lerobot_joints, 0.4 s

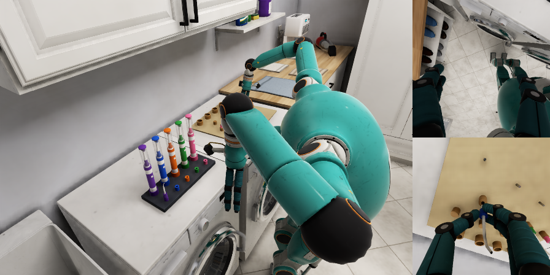R joints 56 114 -72 91 -60 53 58, 368 -616 73, 20 4 -98, -30 95 -2, 4, tips 0 -11 145, 12 10 146, -12 12 147. L joints 69 112 -19 136 -49 100 -34, 246 312 277, 0 1 -100, 0 -100 -1, 126, tips 0 75 145, 12 -74 147, -12 -74 147. Torso joints 466. Base. Camera 161 804 772, 26 -79 -55, -96 -26 -7
{"right_j1.pos": 55.6, "right_j2.pos": 114.0, "right_j3.pos": -72.0, "right_j4.pos": 90.7, "right_j5.pos": -60.1, "right_j6.pos": 53.2, "right_j7.pos": 58.0, "right_grip.pos": 4, "right_thumb_x.pos": 0.0, "right_thumb_y.pos": -10.6, "right_thumb_z.pos": 145.1, "right_index_x.pos": 11.5, "right_index_y.pos": 9.9, "right_index_z.pos": 146.4, "right_middle_x.pos": -11.5, "right_middle_y.pos": 12.1, "right_middle_z.pos": 146.6, "left_j1.pos": 69.1, "left_j2.pos": 111.9, "left_j3.pos": -19.4, "left_j4.pos": 135.8, "left_j5.pos": -49.5, "left_j6.pos": 99.9, "left_j7.pos": -34.2, "left_grip.pos": 100, "left_thumb_x.pos": 0.0, "left_thumb_y.pos": 75.1, "left_thumb_z.pos": 145.4, "left_index_x.pos": 11.5, "left_index_y.pos": -74.1, "left_index_z.pos": 146.5, "left_middle_x.pos": -11.5, "left_middle_y.pos": -74.1, "left_middle_z.pos": 146.5, "t1.pos": 465.5, "forward.pos": 0.0, "left.pos": 0.0, "turn_left.pos": 0.0}

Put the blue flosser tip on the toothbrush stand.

{"right_j1.pos": 56.4, "right_j2.pos": 115.1, "right_j3.pos": -70.5, "right_j4.pos": 91.2, "right_j5.pos": -60.3, "right_j6.pos": 55.3, "right_j7.pos": 58.8, "right_grip.pos": 0, "right_thumb_x.pos": 0.0, "right_thumb_y.pos": -5.2, "right_thumb_z.pos": 143.0, "right_index_x.pos": 11.5, "right_index_y.pos": 5.9, "right_index_z.pos": 144.5, "right_middle_x.pos": -11.5, "right_middle_y.pos": 6.4, "right_middle_z.pos": 143.8, "left_j1.pos": 69.1, "left_j2.pos": 112.1, "left_j3.pos": -19.5, "left_j4.pos": 135.8, "left_j5.pos": -49.5, "left_j6.pos": 99.8, "left_j7.pos": -34.3, "left_grip.pos": 100, "left_thumb_x.pos": 0.0, "left_thumb_y.pos": 75.2, "left_thumb_z.pos": 145.4, "left_index_x.pos": 11.5, "left_index_y.pos": -74.1, "left_index_z.pos": 146.5, "left_middle_x.pos": -11.5, "left_middle_y.pos": -74.1, "left_middle_z.pos": 146.5, "t1.pos": 465.5, "forward.pos": 0.1, "left.pos": 0.1, "turn_left.pos": 0.0}
